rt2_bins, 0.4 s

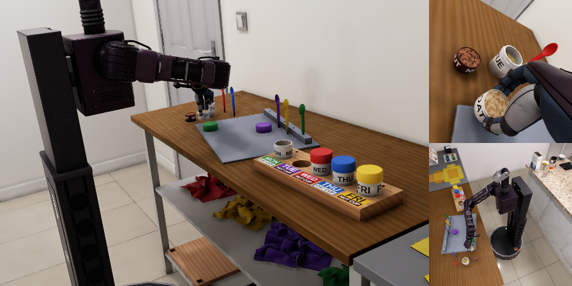R 469 214 58, 0 0 -100, 67 74 0, 38, tips 13 14 104, 20 64 105, 5 65 105, -8 34 49, -18 33 45. Base. Camera -275 -1372 549, 42 84 -34, 88 -47 -9

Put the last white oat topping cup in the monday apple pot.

0 128 74 169 128 128 112 181 127 130 128 128 128 128 128 127 128 127 129 127 128 129 127 128 128 128
